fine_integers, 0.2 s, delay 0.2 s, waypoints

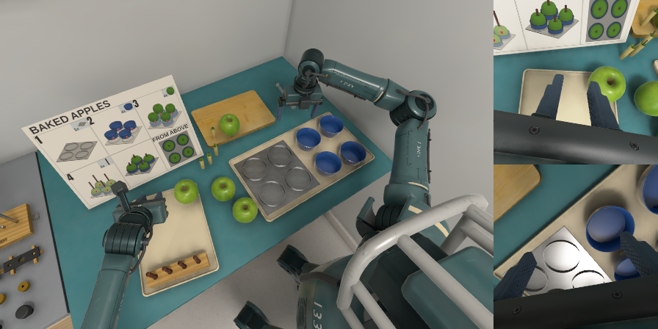R 455 -424 139, 0 0 -100, -70 -71 0, 110. L 594 94 148, 54 -48 -69, -66 -75 0, 32. Base. Camera 236 137 774, 31 -40 -86, -77 -63 2
45472,-42358,13874,-29025,11963,74,10989,59446,9435,14785,24905,-9373,10616,3248,0,0,0

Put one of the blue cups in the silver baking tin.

45461,-42356,13905,-29052,11955,109,10989,59450,9376,14706,24929,-9324,10630,3248,1631,6474,-1819
